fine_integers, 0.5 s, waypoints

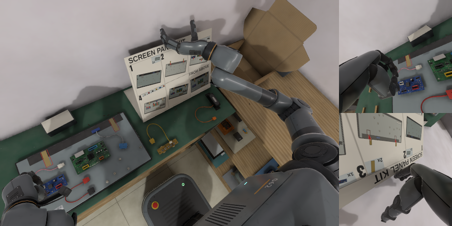R 682 -204 305, 98 -14 14, 19 90 -39, 96, tips 17 -12 122, 28 100 126, 6 106 125, -18 106 121. L 457 428 97, 4 0 -100, -95 -29 -4, 0, tips 17 -39 107, 24 -50 108, 6 -44 68, -13 -41 61. Base. Camera 280 197 733, 27 -37 -89, -54 -82 18
68189,-20360,30495,-1909,14283,-4501,9600,1716,-1162,12205,2840,9970,12555,560,10630,12456,-1788,10584,12111,45739,42845,9684,-25069,18508,-538,0,1684,-3929,10682,2425,-5048,10823,560,-4399,6838,-1332,-4118,6057,0,0,0

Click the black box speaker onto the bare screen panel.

68414,-20032,29535,-2165,14273,-4709,9600,1682,-1267,12195,2879,10538,12339,560,10605,12459,-1688,9282,12210,45666,43073,9652,-25083,18515,-551,35,1696,-4047,10634,2420,-4907,10760,560,-4398,6848,-1350,-4138,6035,-20,0,31
